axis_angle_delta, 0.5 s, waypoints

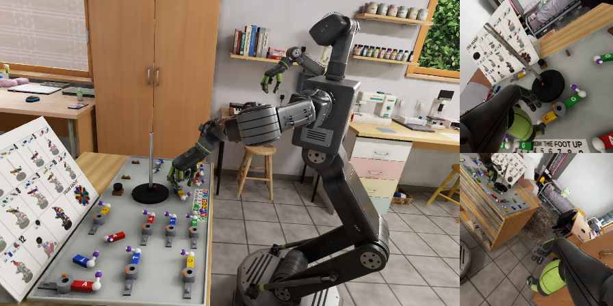R 361 -329 309, 0 0 -100, 70 71 0, 32, tips 15 23 124, 24 70 126, 6 70 125, -10 40 66, -21 39 60. L 374 416 66, 0 0 -100, -64 -77 0, 31, tips 15 -24 125, 24 -69 125, 6 -70 125, -10 -40 66, -21 -39 59. Base. Camera -123 1149 547, 39 -84 -37, -88 -45 11

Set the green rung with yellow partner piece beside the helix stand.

right position: 0.0 0.0 0.0; gripper: 3.2; thumb: 0.0 0.0 0.0; index: 0.0 0.1 0.0; ring: 0.0 0.0 0.0; little: 0.0 0.0 0.0
left position: 0.4 0.0 -2.3; rotation: -0.05 -0.12 -0.99 0.9; gripper: 2.1; thumb: 0.1 -0.9 -0.2; index: -0.1 0.3 0.0; middle: 0.0 0.4 -0.1; ring: 0.0 0.0 -0.2; little: 0.0 0.0 -0.1
base: 0.0 0.0 0.0
